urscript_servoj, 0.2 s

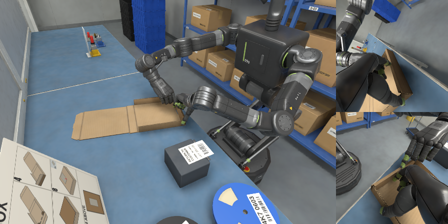R joints 91 10 -73 39 -70 97 111, 573 -63 825, -24 -11 -97, -26 96 -4, 51, tips 15 1 124, 13 89 125, 6 43 74, -10 40 66, -21 39 59. L joints 69 24 -40 76 92 -85 -78, 576 65 842, 24 -26 -93, 36 92 -17, 63, tips 15 5 124, 17 -101 125, 6 -43 72, -10 -40 65, -22 -39 59. Torso joints 179. Base. Camera 949 630 1386, -37 -69 -62, -89 46 2
servoj([1.5886, 0.1774, -1.2808, 0.6866, -1.2231, 1.6880, 1.9313]) # right
rq_move(120) # right
set_thumb([0.015, 0.001, 0.124]) # right
set_index([0.013, 0.089, 0.125]) # right
set_middle([0.006, 0.043, 0.074]) # right
set_ring([-0.010, 0.040, 0.066]) # right
set_little([-0.021, 0.039, 0.059]) # right
servoj([1.1962, 0.4108, -0.6995, 1.3323, 1.6102, -1.4766, -1.3541]) # left
rq_move(89) # left
set_thumb([0.015, 0.005, 0.124]) # left
set_index([0.017, -0.101, 0.125]) # left
set_middle([0.006, -0.043, 0.072]) # left
set_ring([-0.010, -0.040, 0.065]) # left
set_little([-0.022, -0.039, 0.059]) # left
set_torso([0.179])
set_base([0.000, 0.000, 0.0000])

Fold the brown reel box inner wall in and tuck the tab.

servoj([1.5878, 0.1766, -1.2813, 0.6962, -1.2176, 1.7005, 1.9311]) # right
rq_move(127) # right
set_thumb([0.015, 0.004, 0.125]) # right
set_index([0.015, 0.091, 0.125]) # right
set_middle([0.006, 0.043, 0.072]) # right
set_ring([-0.010, 0.040, 0.065]) # right
set_little([-0.021, 0.039, 0.058]) # right
servoj([1.1948, 0.4085, -0.7100, 1.3334, 1.5890, -1.4648, -1.3429]) # left
rq_move(98) # left
set_thumb([0.015, 0.003, 0.124]) # left
set_index([0.015, -0.099, 0.126]) # left
set_little([-0.022, -0.039, 0.058]) # left
set_base([0.000, 0.000, 0.0001])
